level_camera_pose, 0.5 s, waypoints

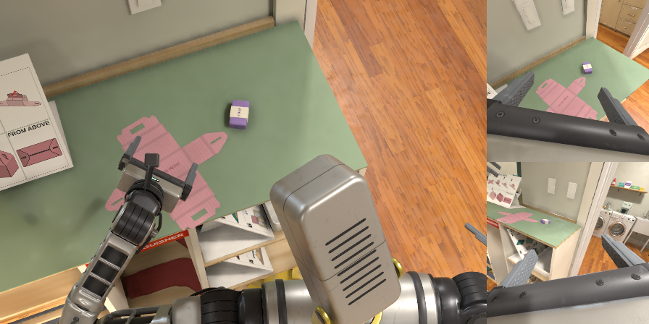R 459 1407 579, -70 7 71, 63 -41 66, 110. L -185 1311 647, 16 50 85, 89 31 -34, 110. Base. Camera 2481, -2 90 43, 100 2 0
R615852395430507571563459566110 L454828412516550585589531466110 B500500500

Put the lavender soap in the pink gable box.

B512500530
